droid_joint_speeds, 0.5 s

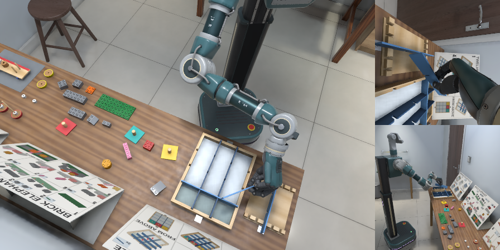R joints 41 26 -53 89 1 -78 18, 636 -158 102, 16 -59 -79, 96 29 -3, 0, tips 15 41 124, 24 54 126, 6 55 125, -10 43 56, -22 42 51. Torso joints 740. Base. Camera 816 -410 901, -46 7 -89, 9 100 3

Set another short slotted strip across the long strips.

[-0.07, -0.02, 0.06, -0.03, -0.27, -0.42, 0.45, 1.00, 0.000, 0.000, 0.000, 0.000, 0.000, 0.000, 0.000, 0.000, 0.000, 0.000, 0.000, 0.000, 0.000, 0.000, 0.000, -0.001, 0.000, 0.000, 0.000]
